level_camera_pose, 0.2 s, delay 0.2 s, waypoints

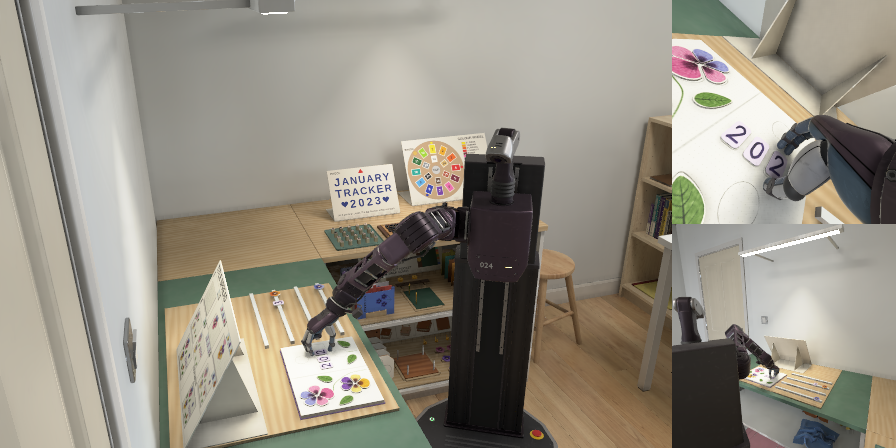R -70 987 1450, 0 100 -6, -96 -2 -27, 39, tips 13 13 104, 20 65 105, 6 65 105, -8 34 53, -18 33 48. Base. Camera 1819, -1 39 92, 100 3 0
R482747613500600494404498473039t500500500i500500500m500500500r500500500l500500500 B500500500

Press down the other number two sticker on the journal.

R486745614508600496404507473041t500499500i500501500m500501500r500500502l500500501
